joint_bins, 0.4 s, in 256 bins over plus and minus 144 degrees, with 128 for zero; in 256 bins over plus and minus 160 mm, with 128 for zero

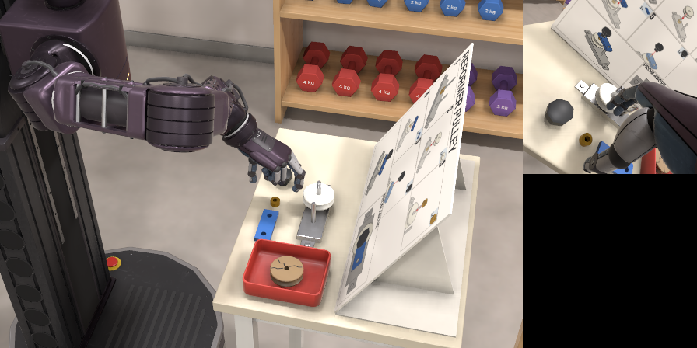R joints 112 29 -128 137 46 -75 122, 416 -65 57, 2 0 -100, 100 -5 3, 66, tips 12 0 105, 20 79 105, 5 79 105, -8 34 55, -18 32 50. Torso joints 572. Base. Camera 643 -1116 1063, -17 72 -68, 98 21 -3

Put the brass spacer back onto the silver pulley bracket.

126 128 127 127 125 127 129 132 128 138 128 128 117 128 128 117 128 128 128 128 128 128 128 128 128 128 128
